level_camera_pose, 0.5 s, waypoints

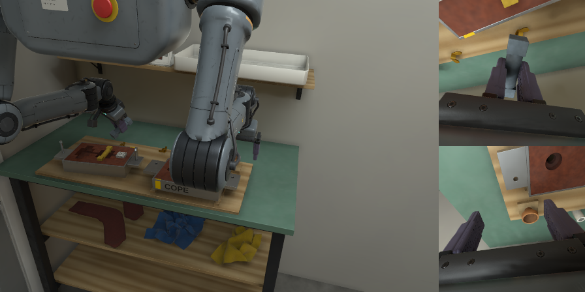R 88 491 880, 7 95 29, -97 0 24, 94. L -343 529 1099, 12 86 50, -81 -21 55, 22. Base. Camera 651, 3 47 88, 100 -5 0
R522623470507595529403500524094 L414632525512586550419479555022 B500500500

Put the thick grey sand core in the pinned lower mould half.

L396629513508593535406496533000
